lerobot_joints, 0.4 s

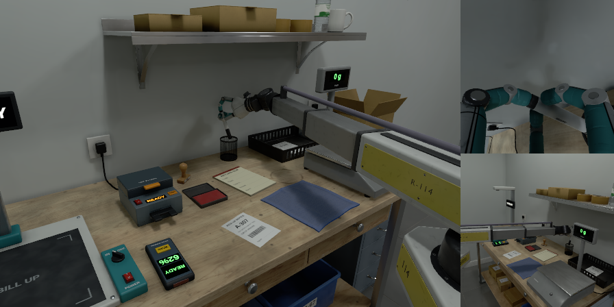R joints 62 222 222 60 -46 112, 676 -865 209, 87 -33 -36, -33 13 -93, 14, tips 0 -16 132, 14 6 132, -13 6 133. Torso joints 678. Camera 396 460 553, 16 -92 -37, -98 -18 0
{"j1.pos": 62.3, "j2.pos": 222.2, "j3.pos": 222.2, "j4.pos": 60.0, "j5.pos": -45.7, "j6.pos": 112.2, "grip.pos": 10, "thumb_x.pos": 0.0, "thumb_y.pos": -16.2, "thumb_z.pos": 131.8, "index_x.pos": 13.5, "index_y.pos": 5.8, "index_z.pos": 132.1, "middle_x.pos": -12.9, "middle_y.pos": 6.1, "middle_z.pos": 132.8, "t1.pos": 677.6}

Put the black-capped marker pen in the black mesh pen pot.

{"j1.pos": 62.4, "j2.pos": 221.8, "j3.pos": 221.8, "j4.pos": 61.3, "j5.pos": -45.4, "j6.pos": 111.2, "grip.pos": 0, "thumb_x.pos": 0.0, "thumb_y.pos": -4.2, "thumb_z.pos": 124.3, "index_x.pos": -5.5, "index_y.pos": -3.3, "index_z.pos": 117.9, "middle_x.pos": 6.8, "middle_y.pos": -4.0, "middle_z.pos": 118.1, "t1.pos": 629.7}
